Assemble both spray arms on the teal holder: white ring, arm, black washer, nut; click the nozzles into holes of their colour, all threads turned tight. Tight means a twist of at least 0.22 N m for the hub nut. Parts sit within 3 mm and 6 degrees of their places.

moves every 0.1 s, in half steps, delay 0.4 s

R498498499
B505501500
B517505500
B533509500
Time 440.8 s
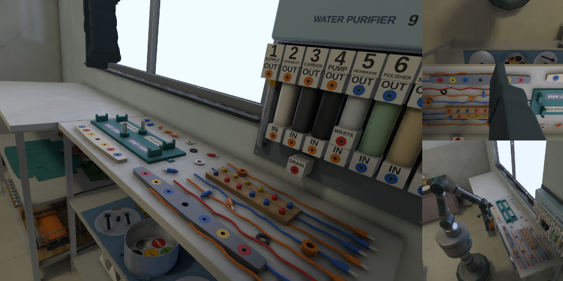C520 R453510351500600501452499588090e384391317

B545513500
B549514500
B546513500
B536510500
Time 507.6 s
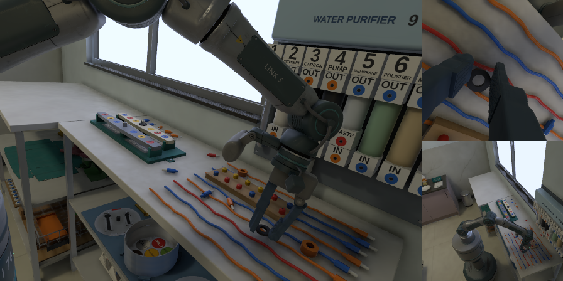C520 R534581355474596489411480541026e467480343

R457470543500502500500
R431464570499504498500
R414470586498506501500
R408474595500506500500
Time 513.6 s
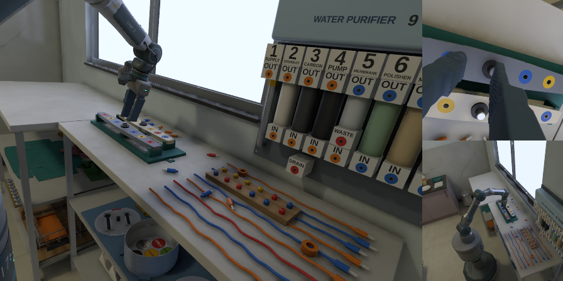C520 R430563471474596500430481569034e412462392

R628500454509502481500
R628502454507504480500
R627502455509504478500
R626506455510502477500
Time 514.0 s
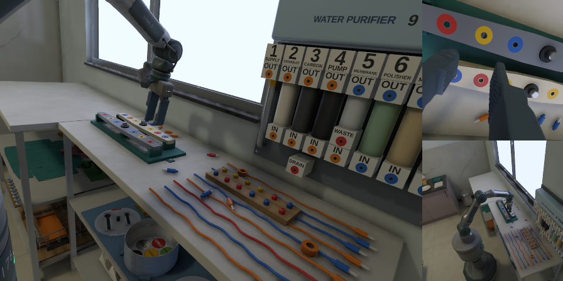C520 R456562462484599506430485569043e420460385

R625508454510502480500
R625510454510502480500
R625512455509502478500
R625516455508500480500
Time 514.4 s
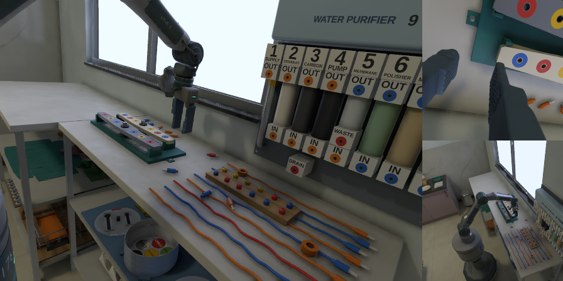C520 R479563455496599511430489570043e426460381

R624520455508500483500
R622528456508502483500
R613534459507502484500
R586538469506500489500
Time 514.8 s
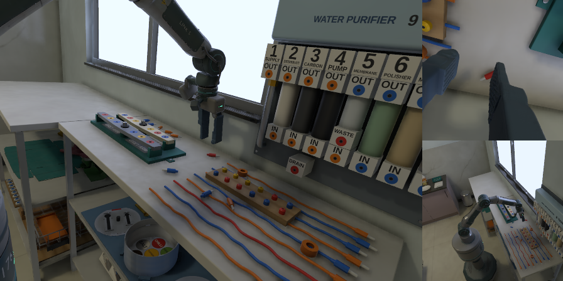C520 R506566445510598518429495570043e435462376

R556538480503500492500
R524524490
hold
R497498500501500499500
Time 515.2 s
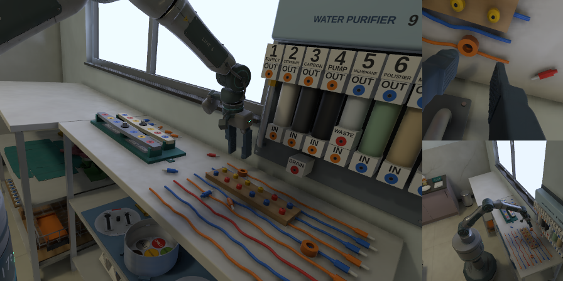C520 R532573436521595523429498570043e448471372

hold
hold
hold
hold
